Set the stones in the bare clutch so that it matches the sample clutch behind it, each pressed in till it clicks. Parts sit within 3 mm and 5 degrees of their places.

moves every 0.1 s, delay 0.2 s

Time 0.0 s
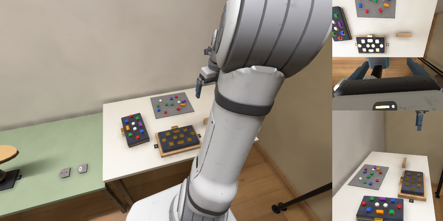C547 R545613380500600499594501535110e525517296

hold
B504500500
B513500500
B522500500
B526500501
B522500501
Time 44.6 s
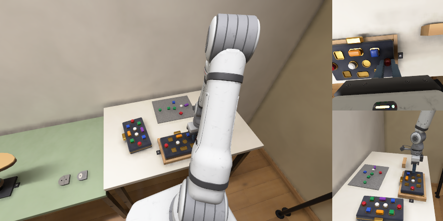C547 R537681365500600500597500526018e531535334

hold
hold
hold
R500499500500500500510
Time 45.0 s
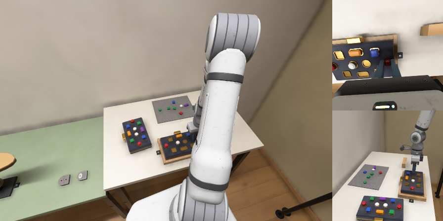C547 R537681365500600500597500526018e531534333

R500499500500500500508
hold
hold
R500499500
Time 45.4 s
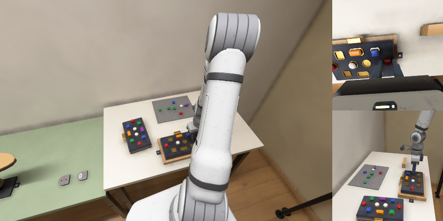C547 R537681365500600500597500526026e531534333

R500494500
R500488502500500500503
R496487512500501500500
R491489526500502500500
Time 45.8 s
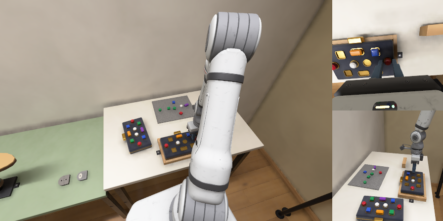C547 R537678366500600500597500526026e531533331

R486494541500504500500
R483498551500505501500
R482500556500505501500
R482502556500504500500
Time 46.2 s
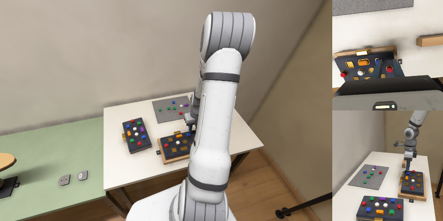C547 R533675380500600500598500521029e527535335

R481503556500504500500
R481504556501505500500
R482504556501505500500
R482505555501505500500
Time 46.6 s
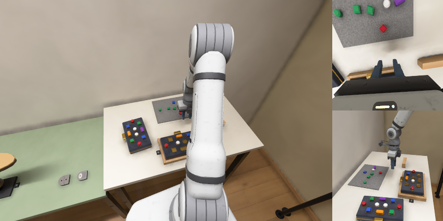C547 R525677404500600499599500515029e523544346

R481507555500505500500
R482508555500505501500
R483509554501504501500
R484509551501504500500
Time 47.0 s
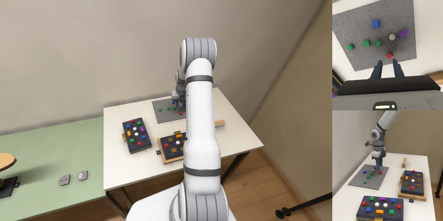C547 R517679426500600499600500507029e519558357

R485510543501504500500
R488510534501503500500
R493509521
R497508512501501500500
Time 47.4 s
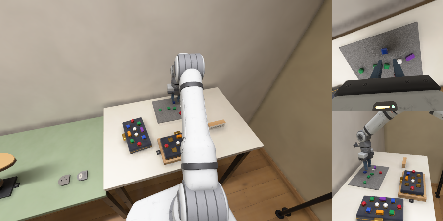C547 R511684444500600499600500502029e515575365

R499505505
hold
hold
hold
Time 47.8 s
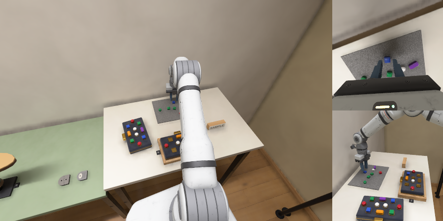C547 R510686447500600500600500501029e515579367

hold
R500508500
R499515499
R499516499
R500509500
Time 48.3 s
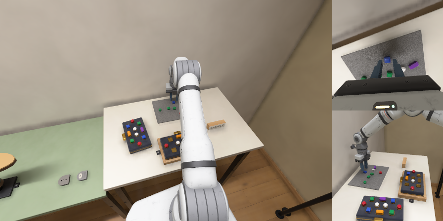C547 R510688447500600500600500501029e515581368

hold
hold
R500500500500500500470
hold
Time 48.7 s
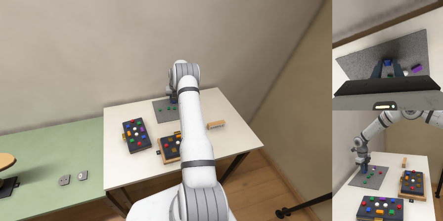C547 R510692447500600500600500501029e515582368

hold
hold
hold
hold
